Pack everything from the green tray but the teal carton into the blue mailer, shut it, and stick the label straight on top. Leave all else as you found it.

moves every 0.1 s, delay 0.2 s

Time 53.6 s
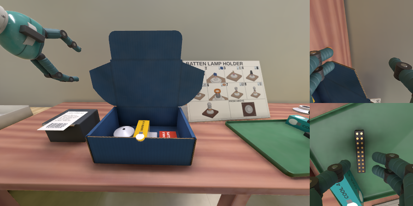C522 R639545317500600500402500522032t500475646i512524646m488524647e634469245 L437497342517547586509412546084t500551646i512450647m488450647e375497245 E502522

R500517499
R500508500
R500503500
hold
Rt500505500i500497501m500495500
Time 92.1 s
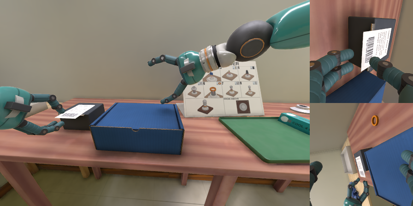C522 R508514343426544550537590476120t500431645i512567647m488568647e610467273 L426538326505564576504423564023t500521646i512481646m488481647e397537221 E502522

L501501513
L501500508
hold
L500500500
Lt500495500i500504500m500504500
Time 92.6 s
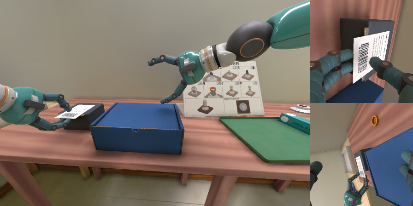C522 R508514343426544550537590476120t500431645i512567647m488568647e610467273 L425539331505564576504423564023t500521646i512481646m488481647e398537225 E502522

Lm500505500
Lt500495500i500505500m500505500
Lt500495500i500505500m500505500
Lt500495500i500505500m500505500
Lt500495500i500505500m500505500
Lt500495500i500505500m500506500
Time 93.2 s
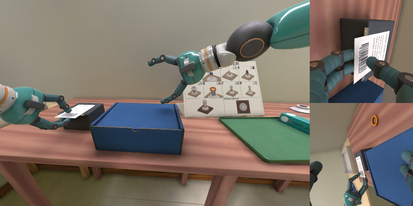C522 R508514343426544550537590476120t500431645i512567647m488568647e610467273 L426539331505564576504423564013t500515646i512485646m488486647e398537225 E502522

Lt500495500i500505500m500506500
Lt500495500i500505500m500506500
Lt500499500i500502500m500502500
Lt500496498i500502499m500504498
Lt500493496i500504498m500505497
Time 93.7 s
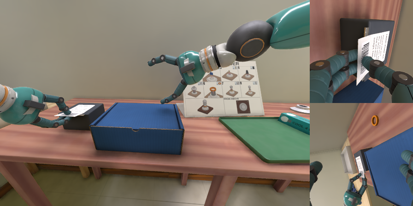C522 R508514343426544550537590476120t500431645i512567647m488568647e610467273 L426539331505564577504423564000t500509646i512492647m488492647e398537225 E502522

Lt500490495i500506497m500507496
hold
Lm500507497
hold
hold
